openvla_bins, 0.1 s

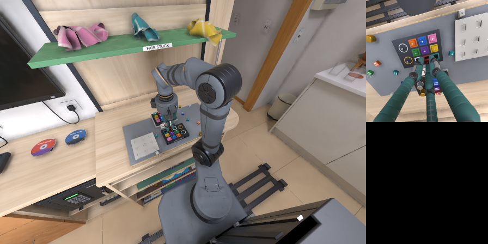R -74 26 678, 0 67 74, -56 61 -56, 18. Base. Head -24 48. Camera 582, 0 -67 -74

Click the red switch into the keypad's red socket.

128 130 130 128 129 129 20 128 128 128 128 128
